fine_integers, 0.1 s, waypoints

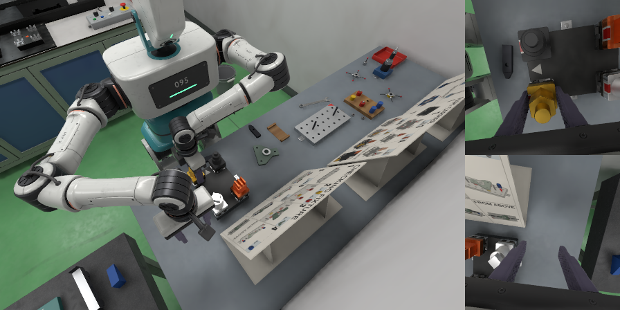R 511 -200 998, 0 0 -100, 0 -100 0, 66. L 300 -91 889, 0 0 -100, 100 0 0, 51. Base. Camera 720 -208 1630, -46 31 -83, 59 80 -2
51051,-20033,99793,31388,-52,25,6578,30044,-9064,88941,-22195,-22218,30,5087,0,0,0

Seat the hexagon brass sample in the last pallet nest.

51042,-20034,99906,31409,-209,44,6578,30044,-9064,89741,-22314,-22160,29,3982,9,5,0
